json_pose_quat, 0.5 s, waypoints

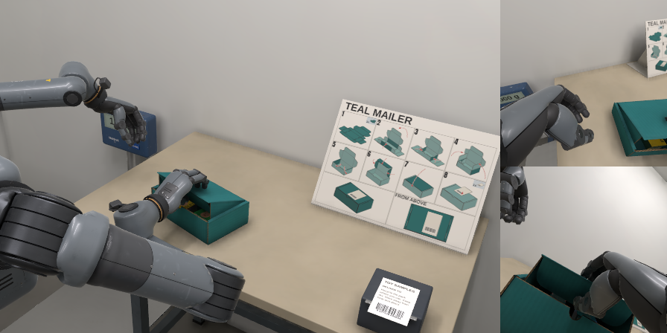R 622 -30 93, 79 10 -61, 62 -8 78, 27, tips 16 26 123, 26 69 124, 6 70 125, -15 76 121. L 658 188 158, -5 -51 -86, -99 -11 12, 22, tips 16 -27 124, 25 -66 124, 6 -66 124, -14 -66 121. Base. Camera -269 -788 801, 74 48 -48, 57 -82 5
{"right": {"position": [0.622, -0.030, 0.093], "rotation": [0.265, 0.645, 0.623, 0.354], "gripper": 0.027, "thumb": [0.016, 0.026, 0.123], "index": [0.026, 0.069, 0.124], "middle": [0.006, 0.070, 0.125], "ring": [-0.015, 0.076, 0.121]}, "left": {"position": [0.658, 0.188, 0.158], "rotation": [0.214, 0.728, -0.633, 0.155], "gripper": 0.022, "thumb": [0.016, -0.027, 0.124], "index": [0.025, -0.066, 0.124], "middle": [0.006, -0.066, 0.124], "ring": [-0.014, -0.066, 0.121]}, "base": [0.000, 0.000, 0.000]}

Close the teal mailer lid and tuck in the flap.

{"right": {"position": [0.617, -0.030, 0.095], "rotation": [0.147, 0.706, 0.643, 0.256], "gripper": 0.035, "thumb": [0.016, 0.021, 0.124], "index": [0.026, 0.073, 0.125], "middle": [0.006, 0.075, 0.125], "ring": [-0.015, 0.077, 0.121]}, "left": {"thumb": [0.016, -0.027, 0.123], "index": [0.026, -0.067, 0.124], "middle": [0.006, -0.066, 0.125]}, "base": [0.000, 0.000, 0.001]}
